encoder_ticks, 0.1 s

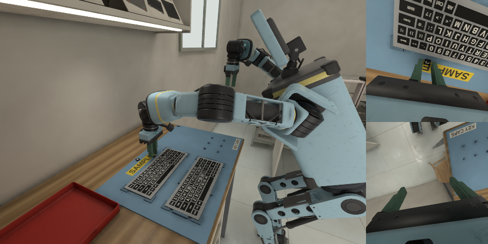R joints 155 26 -87 104 -59 99 -100, 425 -80 251, 0 0 -100, 0 100 0, 110. L joints -32 131 47 75 113 -72 24, 593 431 25, 0 -1 -100, -13 99 -1, 22. Torso joints 303. Base. Camera 145 928 462, 47 -79 -40, -86 -51 1
3806,2348,1053,3226,1376,3171,913,110,1688,3534,2587,2907,3329,1224,2322,22,303,0,0,2048

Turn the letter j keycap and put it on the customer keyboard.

3806,2348,1053,3226,1376,3171,913,110,1683,3531,2585,2909,3325,1232,2316,18,303,0,0,2048
